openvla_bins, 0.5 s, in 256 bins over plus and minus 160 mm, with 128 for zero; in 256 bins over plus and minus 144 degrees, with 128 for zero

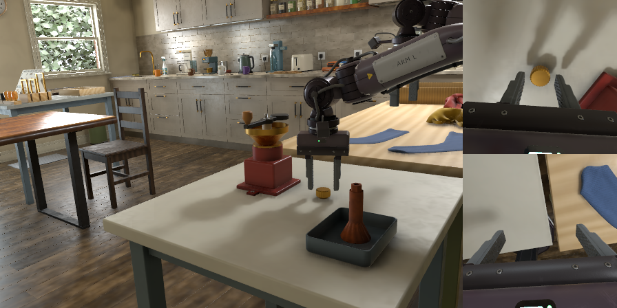R 441 -141 1006, 6 97 24, 70 -21 68, 110. L 210 69 898, 6 97 24, -95 -2 31, 46. Base. Camera 1127, -6 -97 -24

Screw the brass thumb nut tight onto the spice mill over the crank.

128 128 128 128 128 128 255 129 137 130 128 128 128 107 128 128 128
